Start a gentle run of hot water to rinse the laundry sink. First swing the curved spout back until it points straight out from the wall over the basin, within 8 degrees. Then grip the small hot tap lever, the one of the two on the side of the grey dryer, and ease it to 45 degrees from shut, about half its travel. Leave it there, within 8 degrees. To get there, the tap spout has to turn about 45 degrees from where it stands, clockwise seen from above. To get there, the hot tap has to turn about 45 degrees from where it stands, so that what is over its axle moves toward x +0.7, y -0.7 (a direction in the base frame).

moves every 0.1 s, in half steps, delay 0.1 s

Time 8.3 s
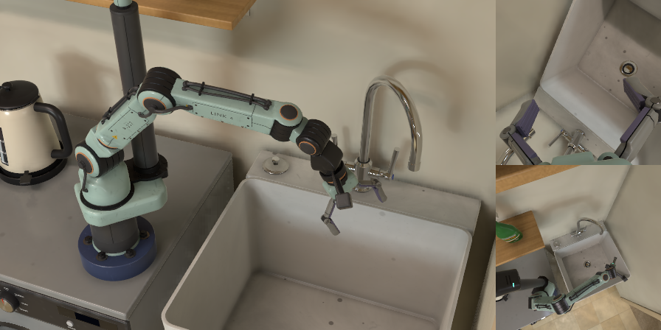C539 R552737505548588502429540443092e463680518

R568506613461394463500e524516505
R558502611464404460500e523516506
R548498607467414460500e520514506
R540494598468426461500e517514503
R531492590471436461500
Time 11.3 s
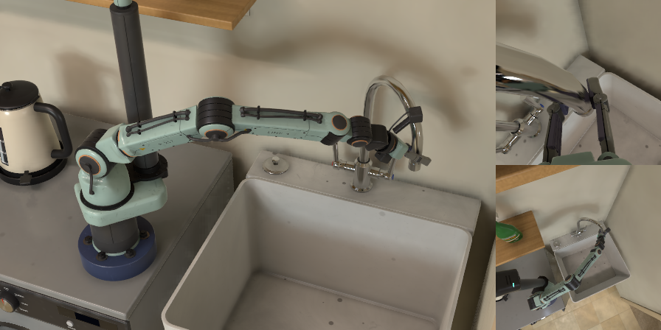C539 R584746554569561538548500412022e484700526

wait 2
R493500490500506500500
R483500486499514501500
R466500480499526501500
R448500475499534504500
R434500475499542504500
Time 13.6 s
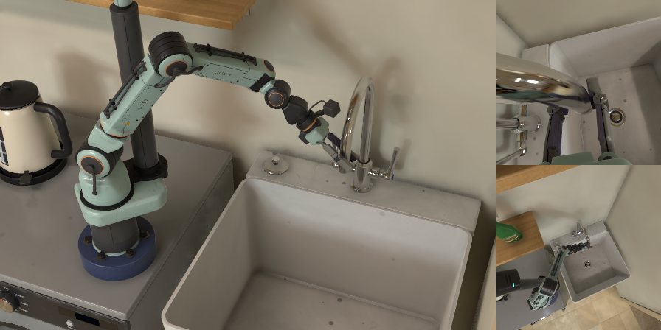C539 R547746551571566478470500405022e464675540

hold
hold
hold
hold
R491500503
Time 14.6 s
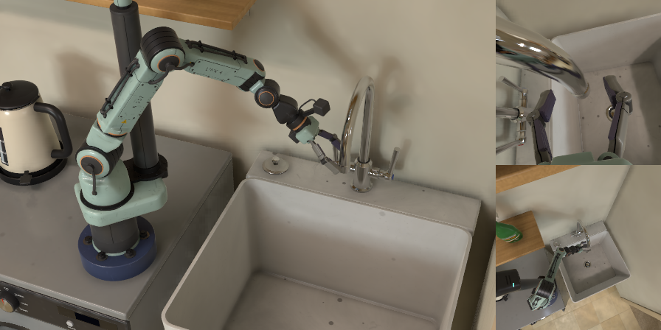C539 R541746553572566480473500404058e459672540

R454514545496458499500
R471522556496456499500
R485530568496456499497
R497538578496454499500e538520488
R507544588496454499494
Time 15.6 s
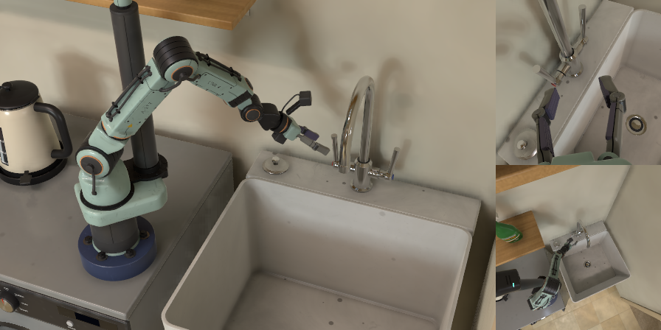C539 R536761586571565526540492409049e471680539

R534548567496454499500
R535544556496454499500
R532540541496458499497
R529536533496462499500
R526534527497472500500
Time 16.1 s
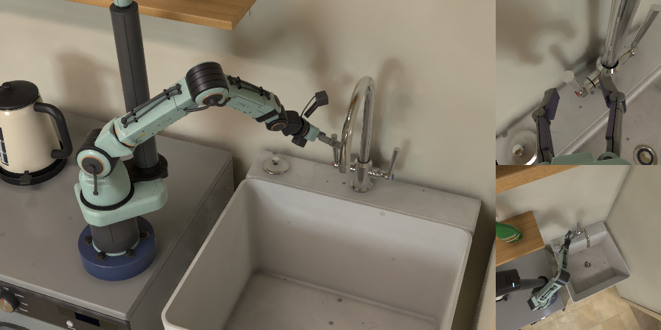C539 R543771599560565546568489428046e482693538

R525530523
R518522519
R511512509
hold
hold
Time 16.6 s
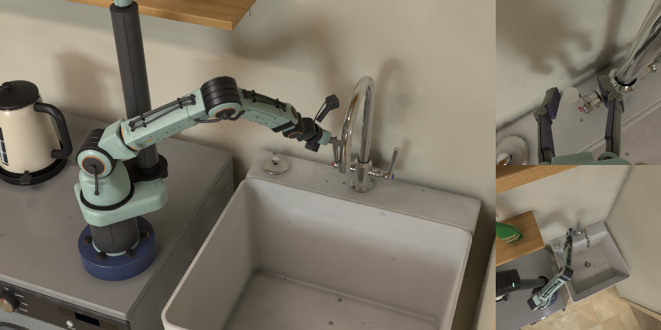C539 R547776603555566551575488434046e485698540

R500500500
hold
R500500500500500500460
R500500500500500500460
R500500500500500500460
R500500500500500500461
hold
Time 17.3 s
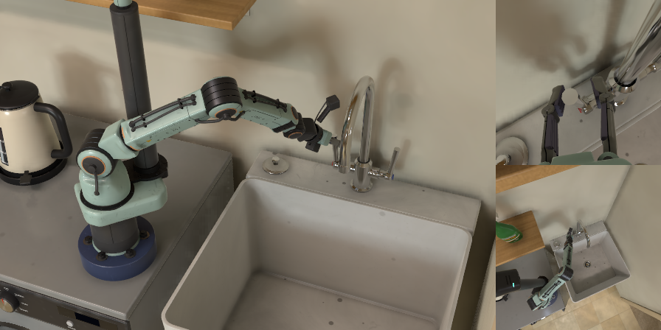C539 R547777604555566552575489435015e485698540

hold
R504500493501500499500
R500500489506500497500
R497500483511502497500
R495500474517502497500
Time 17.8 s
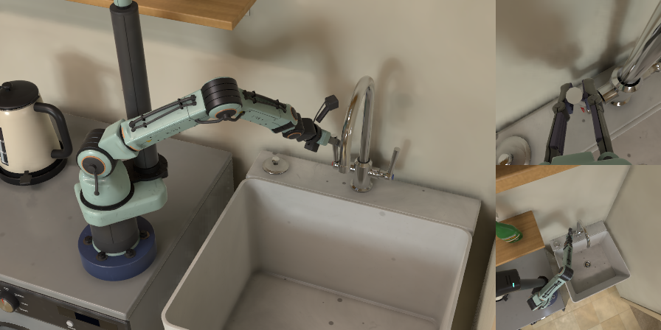C539 R547777604555564553575490435012e486699538

R492504469523502500500
R489506466525502500500
R489510466527502502500
R489512466528500500500
R491516467527498502500
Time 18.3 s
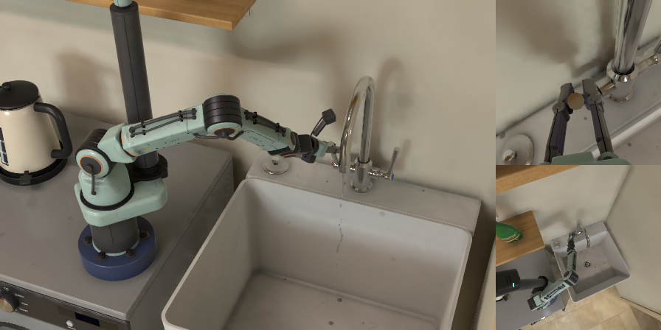C539 R545778598556553564574502433012e486704528

R491516467527498502500
R492516472523498500500
R493514479517500500500
R496510484508500500500
hold
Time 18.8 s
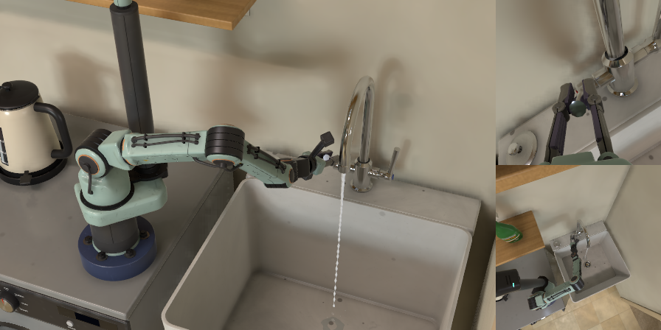C539 R543780594554540574576515436012e487713520

hold
hold
R497504491499502501528
hold
hold
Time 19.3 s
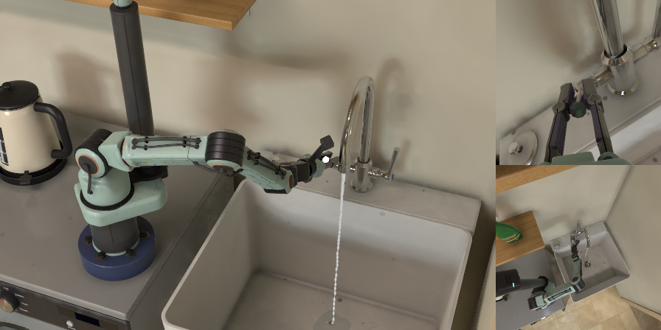C539 R543781593554539574576516437015e487713519

hold
hold
hold
R499498496
R492492489
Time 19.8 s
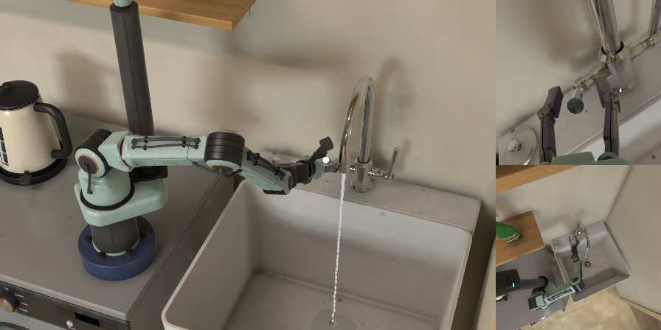C539 R543781593555540574575515436040e487713519

R481482474497498500504
R464466460489496500500
R454450450482494501515
R447436448476492501500
R447428454473490501511
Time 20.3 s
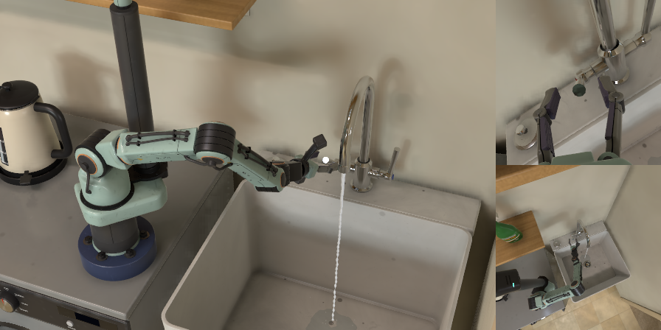C539 R536774585553545572577511437055e479699516

R448424461473490501500
R455432468476492501504
R465448478482494501500
R478466488489496500500
hold
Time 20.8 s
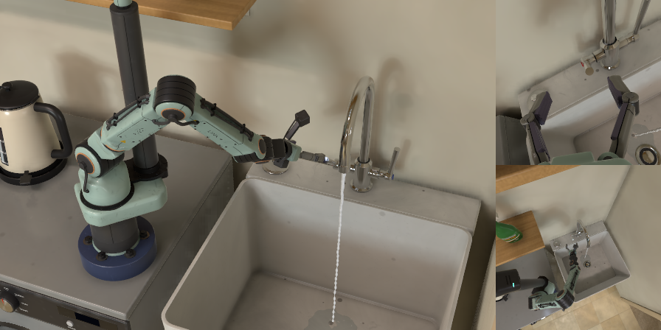C539 R526760578548558566580500441066e464680520

hold
R500498500
hold
hold
hold
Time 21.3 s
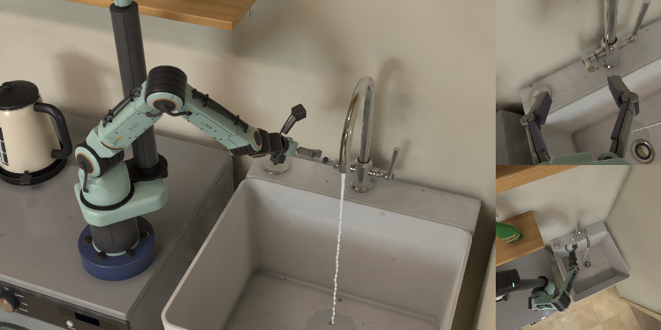C539 R525758577548558565581500441066e463679520

hold
hold
hold
hold
hold
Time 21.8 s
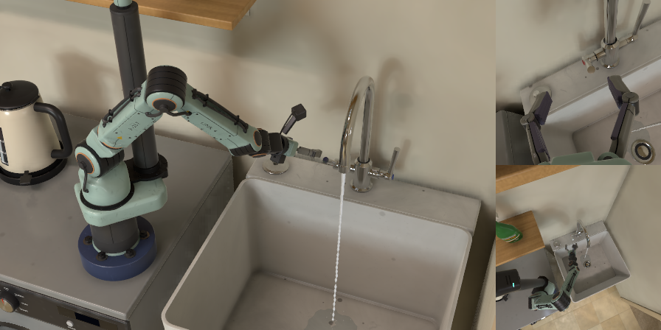C539 R526758577548558565581500441066e463679520

hold
hold
hold
hold
hold
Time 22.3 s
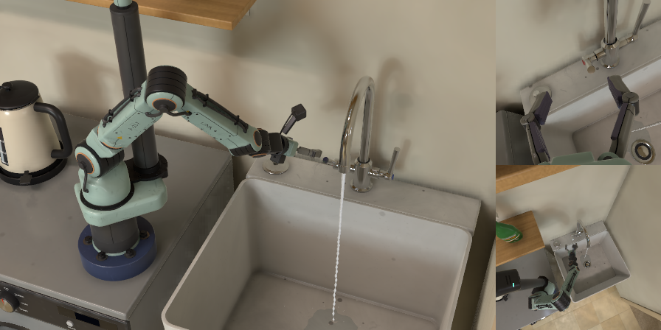C539 R526758577548558565581500441066e463679520

hold
hold
hold
hold
hold
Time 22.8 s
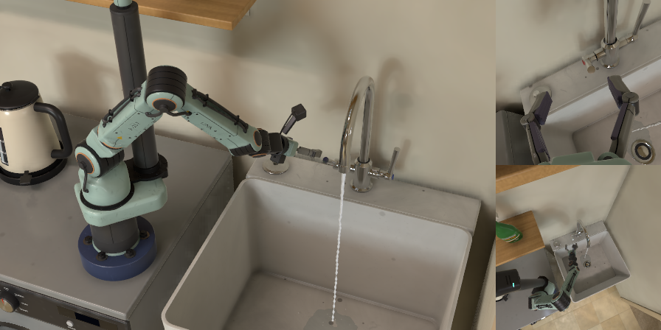C539 R526758577548558565581500441066e463679520

done
